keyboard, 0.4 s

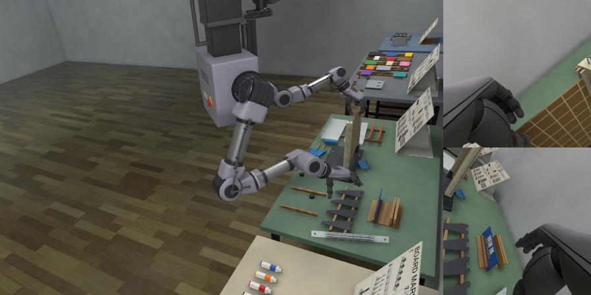R 395 870 1126, 28 96 -3, 89 -25 37, 96, tips 15 -12 123, 26 105 124, 5 106 125, -16 106 122, -40 102 103. L 616 784 1641, 9 100 -3, -84 9 53, 25, tips 15 -27 124, 22 -67 125, 5 -66 125, -11 -40 66, -27 -38 59. Base. Camera 1095, -5 49 87, 99 10 0

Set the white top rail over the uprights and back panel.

L> r9
